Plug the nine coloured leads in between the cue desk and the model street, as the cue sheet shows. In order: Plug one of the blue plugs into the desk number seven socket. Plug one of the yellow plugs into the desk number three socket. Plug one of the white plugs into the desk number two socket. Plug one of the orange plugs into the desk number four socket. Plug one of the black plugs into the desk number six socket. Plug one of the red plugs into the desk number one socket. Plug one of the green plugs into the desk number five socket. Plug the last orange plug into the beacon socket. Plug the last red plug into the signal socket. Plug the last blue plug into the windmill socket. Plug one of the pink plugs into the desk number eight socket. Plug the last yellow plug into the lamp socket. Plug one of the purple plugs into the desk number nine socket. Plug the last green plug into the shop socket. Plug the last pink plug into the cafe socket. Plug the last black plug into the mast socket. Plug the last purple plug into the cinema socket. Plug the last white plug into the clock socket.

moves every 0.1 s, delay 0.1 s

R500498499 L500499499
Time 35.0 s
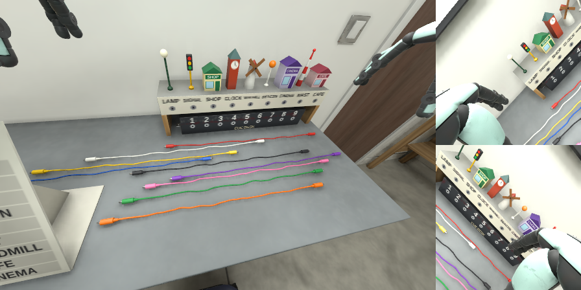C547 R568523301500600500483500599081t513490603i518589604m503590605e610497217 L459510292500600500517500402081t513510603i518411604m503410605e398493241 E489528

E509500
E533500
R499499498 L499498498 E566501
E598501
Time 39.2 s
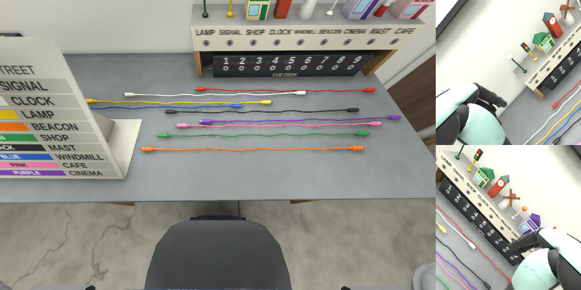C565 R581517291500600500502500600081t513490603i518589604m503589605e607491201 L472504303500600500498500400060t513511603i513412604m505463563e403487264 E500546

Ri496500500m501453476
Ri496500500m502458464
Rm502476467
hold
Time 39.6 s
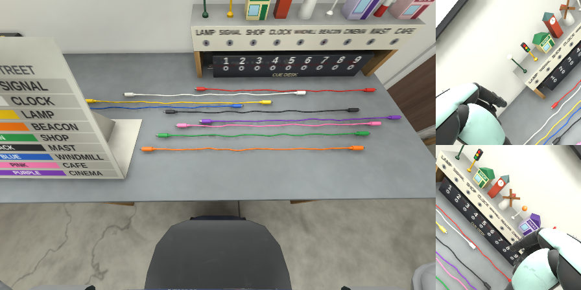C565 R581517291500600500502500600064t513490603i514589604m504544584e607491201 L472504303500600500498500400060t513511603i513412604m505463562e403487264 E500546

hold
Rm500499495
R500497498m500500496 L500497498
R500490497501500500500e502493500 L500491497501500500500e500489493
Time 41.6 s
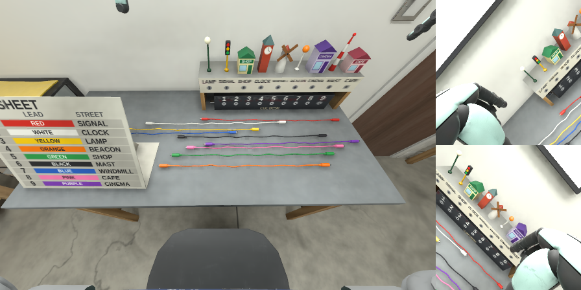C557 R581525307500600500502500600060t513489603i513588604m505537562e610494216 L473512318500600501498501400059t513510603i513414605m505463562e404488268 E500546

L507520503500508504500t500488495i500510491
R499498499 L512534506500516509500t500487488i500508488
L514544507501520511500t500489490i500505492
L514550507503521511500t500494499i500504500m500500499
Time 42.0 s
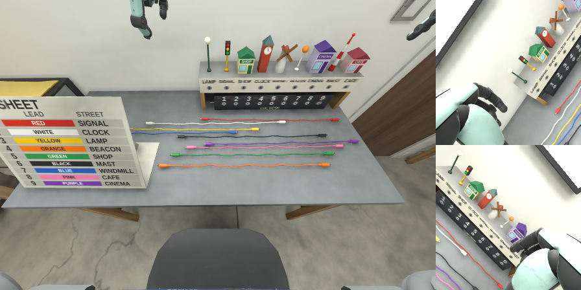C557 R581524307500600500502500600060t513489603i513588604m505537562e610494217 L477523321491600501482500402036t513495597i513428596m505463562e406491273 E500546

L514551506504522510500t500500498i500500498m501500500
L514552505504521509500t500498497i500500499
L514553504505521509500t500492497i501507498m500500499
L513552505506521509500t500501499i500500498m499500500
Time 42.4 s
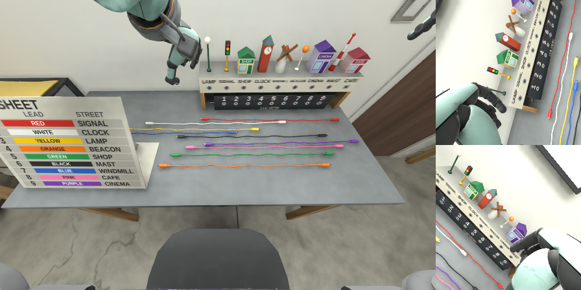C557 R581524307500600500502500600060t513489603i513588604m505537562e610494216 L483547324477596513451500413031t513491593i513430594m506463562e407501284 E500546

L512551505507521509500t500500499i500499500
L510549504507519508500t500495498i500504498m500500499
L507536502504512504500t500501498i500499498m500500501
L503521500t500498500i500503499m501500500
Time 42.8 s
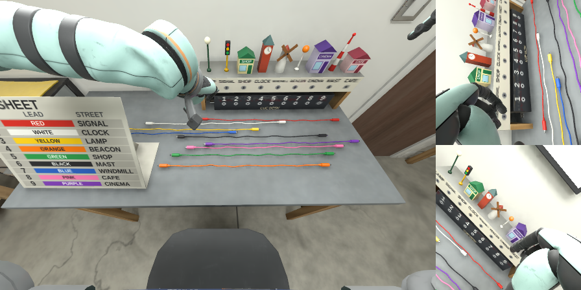C557 R581524307500600500502500600060t513489603i513588604m505537562e610494216 L488567327471591528430499429028t513488592i513432593m505463562e410515293 E500546

L500509499t500504499i500497499m500500501
hold
L499499499
hold
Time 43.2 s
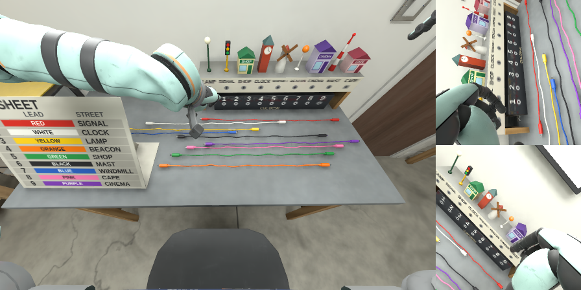C557 R581524307500600500502500600060t513489603i513588604m505537562e610494216 L489573327471591530427500432030t513490591i513432591m505463562e411519296 E500546

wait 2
L499497499
hold
L499497498
hold
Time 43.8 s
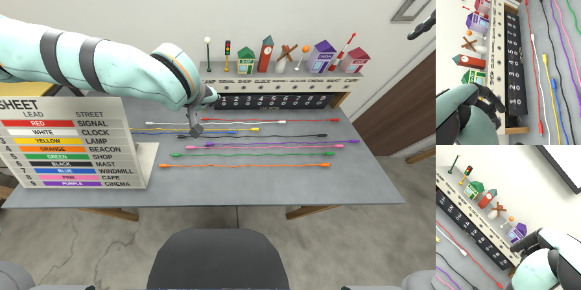C557 R581524307500600500502500600060t513489603i513588604m505537562e610494216 L489573327471591530427500432030t513490591i513432591m505463562e411519295 E500546

hold
hold
R500499499
R503504500500499499500
R509512501499497498500e513512508
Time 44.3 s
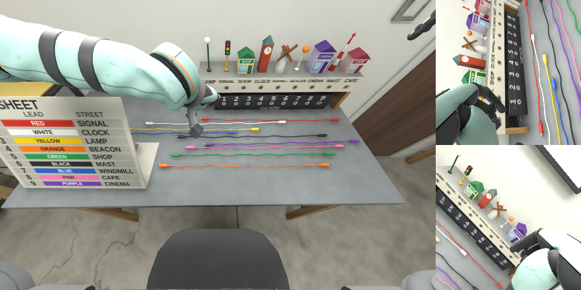C557 R582525307500600500502500600060t513489603i513588604m505537562e610495216 L489573327471591530427500432030t513490591i513432591m505463562e411519295 E500546

R514523503498494497500e522523513
R516533507498492495500e527532519
R513543510498489493500e530540526
R504549513499485492500e529548532
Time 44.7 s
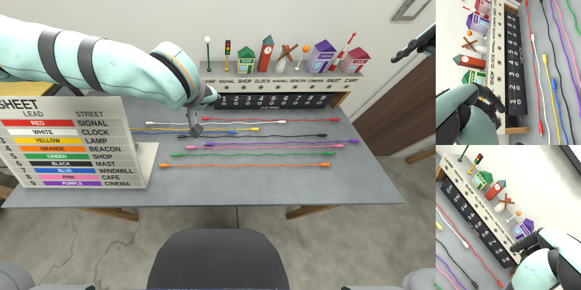C557 R588537310506600497492503600060t513489603i513588604m505537562e619504221 L489573327471591530427500432030t513490591i513432591m505463562e410519295 E500546

R492552516500482491500e524555540
R478552519502479489500e516557547
R466547519504477489500
R455538518507476490500
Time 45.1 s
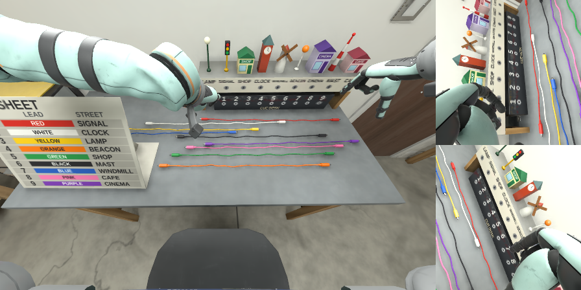C557 R583561318521598502464506593060t513489603i513588604m505537562e629527237 L489573327471591530427500432030t513490591i513432591m505463562e410519295 E500546

R449528514509478491500
R450519509509480492500
R455512506509483494500
R466505503507488497500
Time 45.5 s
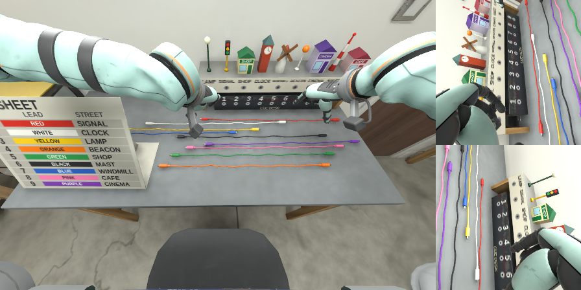C557 R565572325530594519439503579060t513489603i513588604m505537562e626547258 L489573327471591530427500432030t513490591i513432591m505463562e410519295 E500546

R479501500505493499500
R491500499
hold
R500498499500500500500
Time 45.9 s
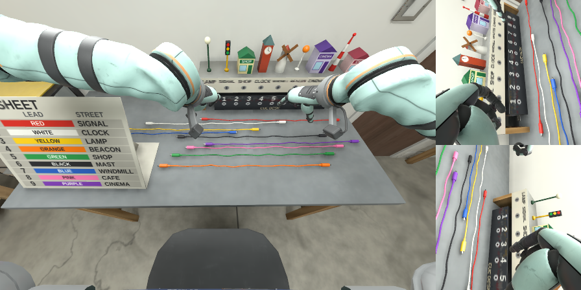C557 R555574327530591530430500571060t513489603i513588604m505537562e622552265 L489573327471591530427500432030t513490591i513432591m505463562e411519295 E500546

hold
hold
L499499499 B502494500
B505482500
B508470500
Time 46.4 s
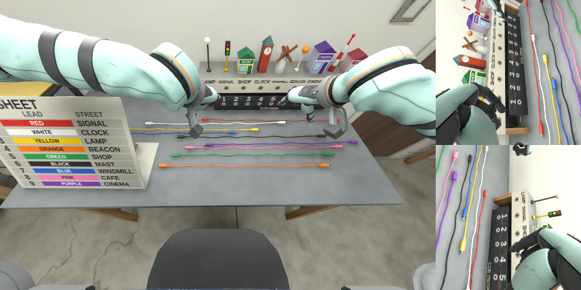C557 R556574327530590530430500571060t513489603i513588604m505537562e623552265 L489573327472591530427500432030t513490591i513432591m505463562e411519295 E500546

B510459500
B513449499
B515444499
B515442500
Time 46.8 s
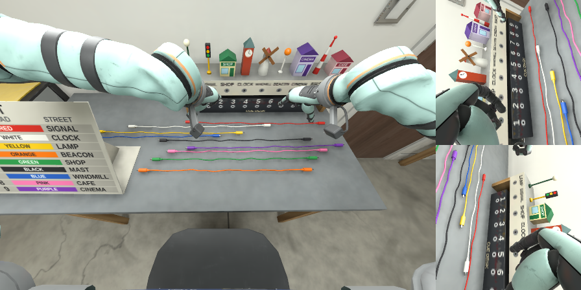C557 R556574327530591530430500571060t513489603i513588604m505537562e620552264 L489573327471591530427500432030t513490591i513432591m505463562e408519295 E500546

B514443500
B513448500
B512456499
B509466499
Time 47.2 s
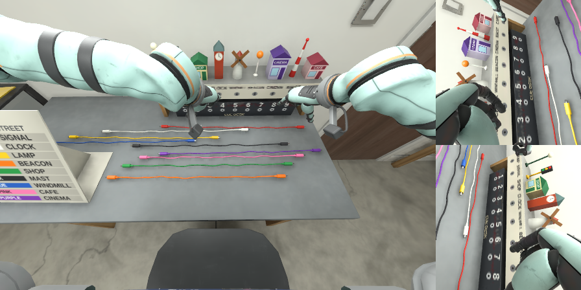C557 R555574326530591530430500571060t513489603i513588604m505537562e619552264 L488573327471591530427499432030t513490591i513432591m505463562e407519294 E500546

B505478500
B502490500
hold
hold
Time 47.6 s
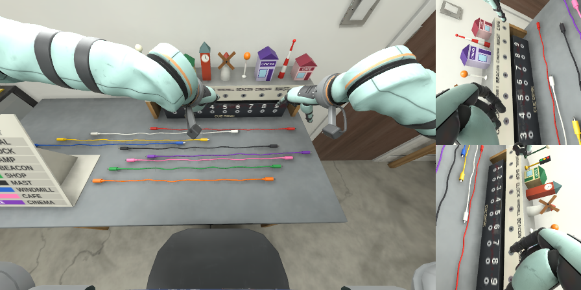C557 R554574326530591530430500571060t513489603i513588604m505537562e620552265 L488573326471591530427500432030t513490591i513432591m505463562e408519294 E500546

hold
hold
hold
hold
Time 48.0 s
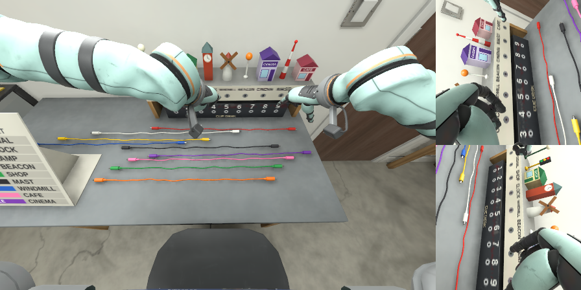C557 R556574327530591530430500571060t513489603i513588604m505537562e623552265 L489573327471591530427500432030t513490591i513432591m505463562e411519295 E500546

hold
hold
R490500499t500505501i500494501 L491497499
R480503501t500509500i500489495 L481496499
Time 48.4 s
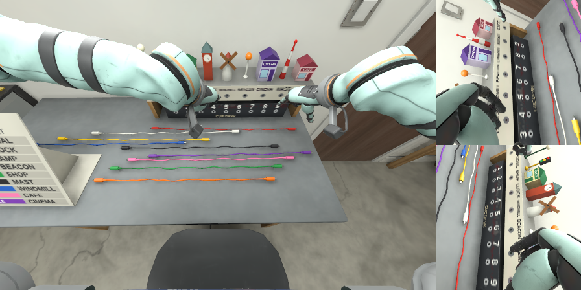C557 R555574327530591530430500571060t513490603i513587604m505537562e622552265 L488573327471591530427500432030t513490591i513432591m505463562e411519295 E500546

R463508502500502500500t500512495i500488491 L462496499
R448514503500504500500t500513488i500491488 L445497499500499500500
R440517503500505500500t500512487i500492489 L436498499
R440519502501505500500t500511491i500491494e446517540 L435499499500499500500
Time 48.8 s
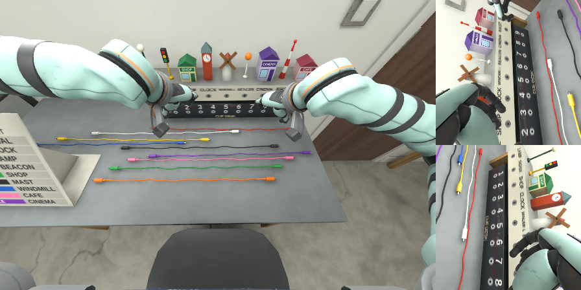C557 R540579328531591528432500573039t513503600i513573597m505537562e611556279 L473572327471591530427500431030t513490591i513432591m505463562e395520286 E500546

R442520502501505500500t500502500i500499500e443518533 L439501499
R443522502500505500500t500506499i501493497m500500498e442517527 L445502498501499500500
R444523502500504500500t500501499i500498499m501500500 L463502499
R444524503501504501500i500499499m500500501 L482502499
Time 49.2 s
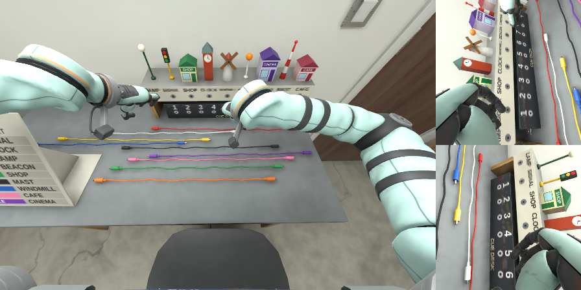C557 R512590331534591525439501579026t513512593i513564592m505537561e587562295 L444573327471591531428501430030t513490591i513432591m505463562e377523265 E500546

R444525504501504501500t500501499i500500501m500500501 L494500500
R445525503500504501500t500504499i500495499
R446525502501505501500t501509498i502489497m500500497
R447527502501505501500t500501500i500499500m500499500
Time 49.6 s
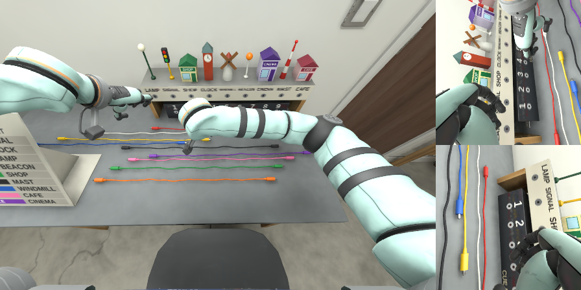C557 R487601333536590523445501583021t513515591i514561591m505537562e561568299 L441574328471591531428501430030t513490591i513432591m505463562e374524260 E500546

R448529502501504501500i499504501m500500501
R453529502501503501500
R467523502t500498500
R483514501
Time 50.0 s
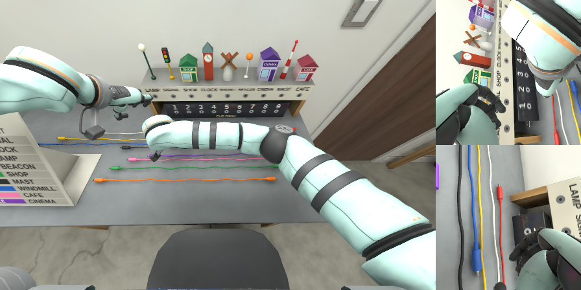C557 R465614334538590521450501587021t513516591i514563591m505537563e536572295 L442574328471591531428501430030t513490591i513432591m505463562e375524261 E500546

R494506500i500501500
hold
R501499499500500501500
hold
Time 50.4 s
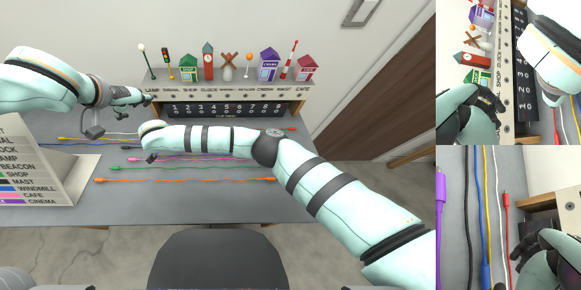C557 R462617335537590521450500587022t513515591i513564591m505537563e531572293 L442574328471591531428501430030t513490591i513432591m505463562e375524261 E500546

hold
hold
R502498499 L502499499
R503497498 L503499499
hold
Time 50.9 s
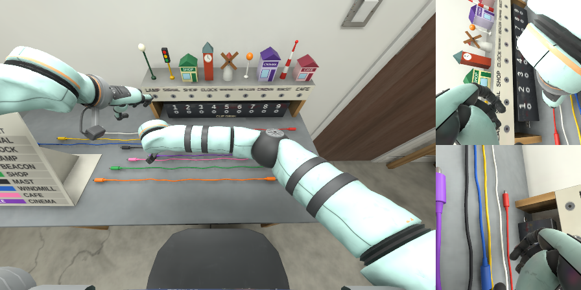C557 R462617335537590521450500587022t513515591i513564591m505537563e531572293 L442574328471591531428501430030t513490591i513432591m505463562e375524261 E500546

L502498498
hold
hold
R505508500t501505500i501495500
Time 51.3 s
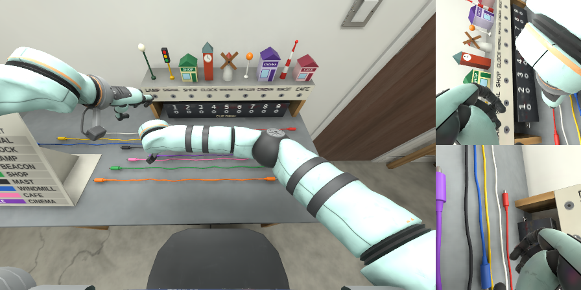C557 R462617335537590521450500587022t513515591i513564591m505537563e532573293 L442574327471591531428501430030t513490591i513432591m505463562e375524261 E500546

R508516501500501501500i501490500
R506512500i501495500
Ri500495500
Rt500501500i500497500
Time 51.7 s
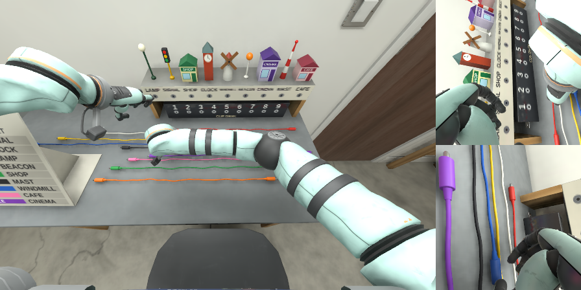C557 R464622335537591521451500587015t514519591i514557592m505537563e533575293 L442574327471591531428501430030t513490591i513432591m505463562e375524261 E500546

Rt500502500
Rt500503500
R501500499t500504500
R501505499t500503499i500496499m500500499
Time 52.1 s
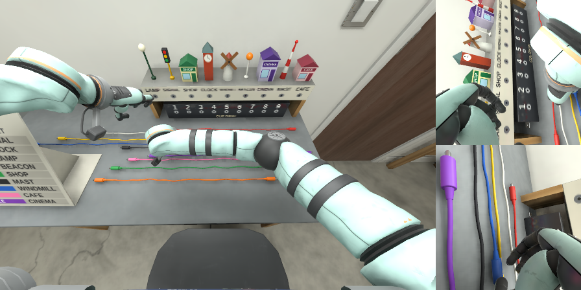C557 R464622335537591521451500587011t514522591i515554592m505537563e533575293 L442574327471591531428501430030t513490591i513432591m505463562e375524261 E500546

R502509499t500501500i500499500
R502507499t500501499i500498499
R501504499t501501500i500502500
Rt500501500m500500501
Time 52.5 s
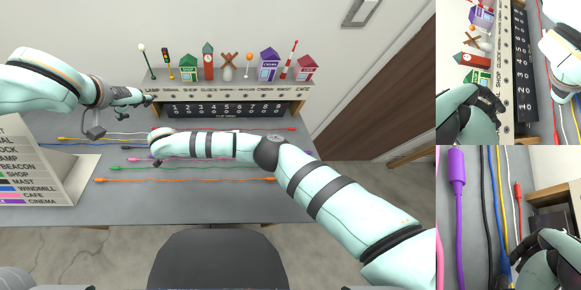C557 R464625335537591521451500587008t514524590i515552591m505537562e533576292 L442574328471591531428501430030t513490591i513432591m505463562e375524261 E500546

Ri499502502
hold
Ri499502503
hold
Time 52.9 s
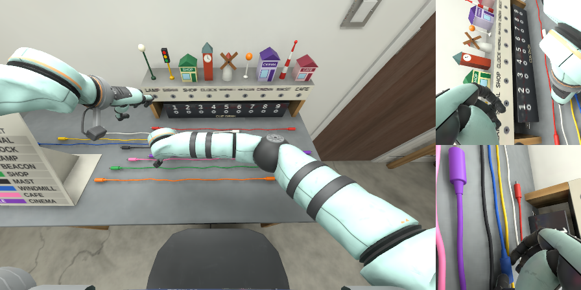C557 R464625336536591521451499587007t514525590i515553590m505537563e533577292 L442574328471591531428501430030t513490591i513432591m505463562e375524262 E500546

R501499500500500500500i499503503
Ri499503503
R501500500
Ri499504503
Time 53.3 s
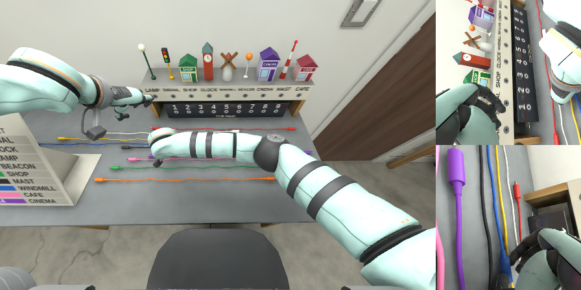C557 R464625336536591522451499587007t514525590i515552591m505537563e533577293 L442574328471591531428501430030t513490591i513432591m505463562e375524261 E500546

R501499499500500500500
Ri499505503
R501499500
hold
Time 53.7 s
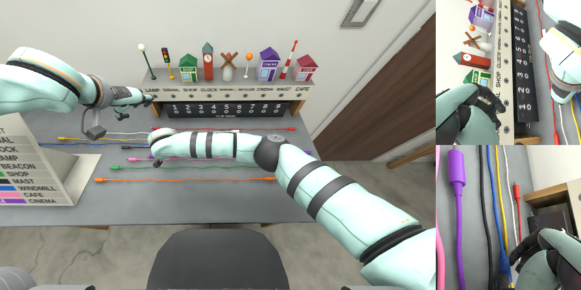C557 R464625335536591522451498587007t514525590i515553592m505537563e533577293 L442574328471591531428501430030t513490591i513432591m505463562e375524261 E500546

R501498499
Ri499504502
hold
Ri500502500
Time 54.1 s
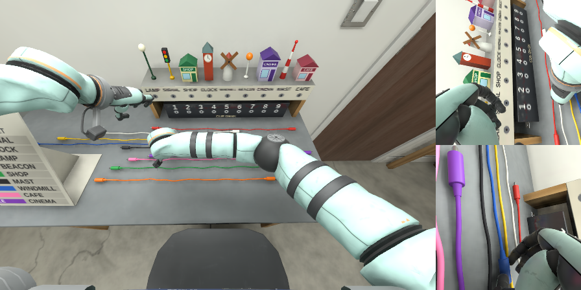C557 R464624335536591522451499587008t514525590i514555593m505537563e534577292 L442574328471591531428501430030t513490591i513432591m505463562e375524261 E500546

hold
R501501500t500495500i500506499
R501503500499500500500t499490501i499513499
R501503499499500499500t499490501i498515499
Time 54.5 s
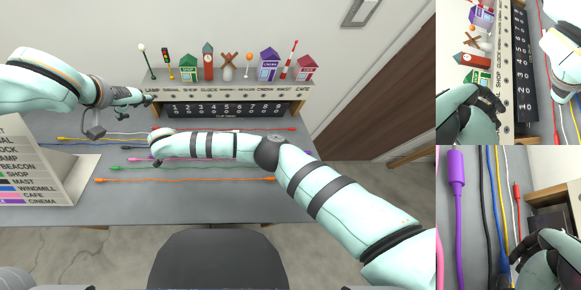C557 R464625335536591522451499587009t514524590i514556592m505537563e533577292 L442574328471591531428501430030t513490591i513432591m505463562e375524261 E500546

Rt499493501i498515500
R501502500t500496500i499511500
Rt500497500
Ri500503501
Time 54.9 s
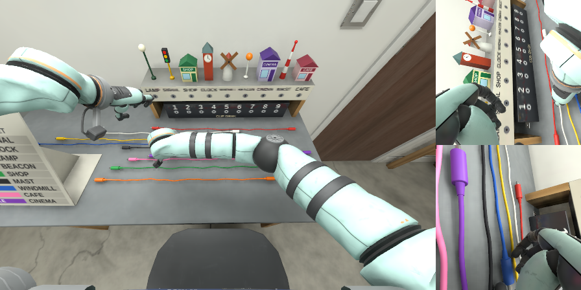C557 R464625335536591521451499587025t513516590i513569590m505537563e533577292 L442574328471591531428501430030t513490591i513432591m505463562e375524262 E500546

Rt501497500
Ri500500502
Ri500498502
R502500500i500497502
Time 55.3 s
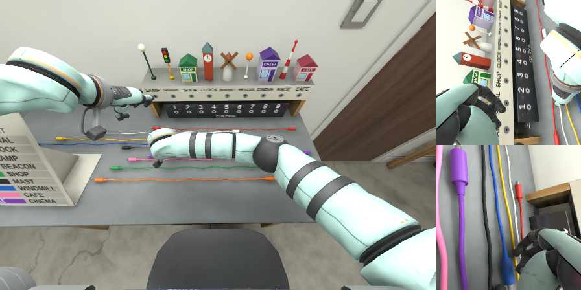C557 R464626335536591521451499587027t513514590i513571590m505537563e533577292 L442574328471591531428501430030t513490591i513432591m505463562e375524261 E500546

Rt501499501i500496502
R502497499t500500501i500495502
R502492499t500501500i501495501
R502490499i501495500
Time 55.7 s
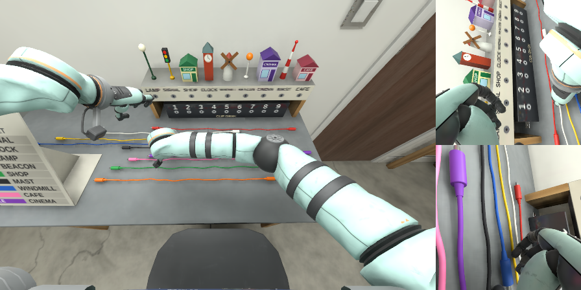C557 R464625335536591521451499587028t514512591i513569592m505537563e533577292 L442574328471591531428501430030t513490591i513432591m505463562e375524261 E500546

hold
R501496499i500499499
Ri500500499
hold
